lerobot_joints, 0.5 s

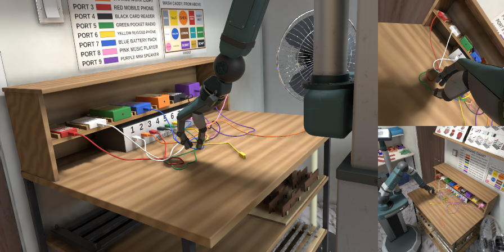R joints -92 42 114 -14 -5, 32 551 841, 5 2 -100, -10 100 2, 17, tips 15 31 124, 24 62 125, 7 63 126. Torso joints 645. Base. Camera -647 7 1117, 75 61 -25, 61 -79 -8
{"j1.pos": -91.6, "j2.pos": 42.1, "j3.pos": 113.8, "j4.pos": -14.1, "j5.pos": -4.9, "grip.pos": 17, "thumb_x.pos": 15.2, "thumb_y.pos": 30.9, "thumb_z.pos": 124.3, "index_x.pos": 23.5, "index_y.pos": 62.4, "index_z.pos": 125.5, "middle_x.pos": 6.7, "middle_y.pos": 62.6, "middle_z.pos": 125.6, "t1.pos": 645.4, "forward.pos": 0.0, "left.pos": 0.0, "turn_left.pos": 0.0}

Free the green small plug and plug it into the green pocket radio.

{"j1.pos": -85.3, "j2.pos": 42.5, "j3.pos": 107.6, "j4.pos": 2.0, "j5.pos": 20.1, "grip.pos": 17, "thumb_x.pos": 15.2, "thumb_y.pos": 30.6, "thumb_z.pos": 124.2, "index_x.pos": 23.6, "index_y.pos": 62.3, "index_z.pos": 125.5, "middle_x.pos": 5.9, "middle_y.pos": 63.2, "middle_z.pos": 125.4, "t1.pos": 645.4, "forward.pos": 0.1, "left.pos": 0.0, "turn_left.pos": 0.0}
